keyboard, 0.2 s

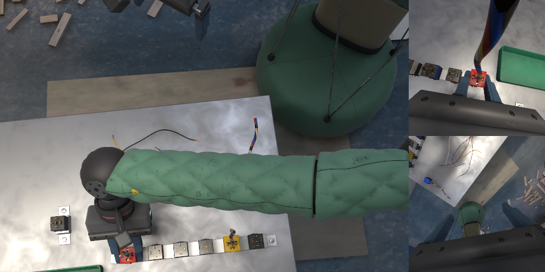R -60 652 394, 0 100 0, -85 0 53, 110. L -151 902 21, 7 79 -61, -99 1 -10, 29. Camera 961, -1 96 28, 100 1 0

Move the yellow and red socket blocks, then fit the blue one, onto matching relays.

R> d1 L> d2 f1 w1 l1 x29
